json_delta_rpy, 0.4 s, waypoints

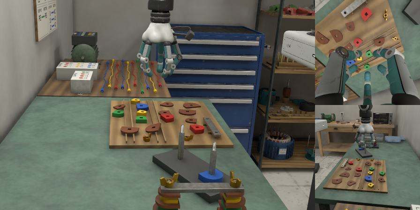R 558 -91 188, -1 1 -100, 99 11 0, 56, tips 0 -36 146, 34 -11 147, 21 30 147, -21 29 147, -35 -11 146. Base. Camera 671 1071 451, -9 -95 -31, -100 9 4

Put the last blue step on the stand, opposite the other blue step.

{"arm": {"position": {"x": 27.6, "y": -106.2, "z": -41.5}, "rotation": {"roll": -0.6, "pitch": -0.2, "yaw": -1.7}, "grip": 0.36, "thumb": {"thumb_x": 0.0, "thumb_y": -0.3, "thumb_z": 0.1}, "index": {"index_x": 0.3, "index_y": -0.2, "index_z": 0.1}, "middle": {"middle_x": 0.3, "middle_y": 0.2, "middle_z": 0.1}, "ring": {"ring_x": -0.1, "ring_y": 0.3, "ring_z": 0.1}, "little": {"little_x": 0.2, "little_y": 0.2, "little_z": 0.3}}}
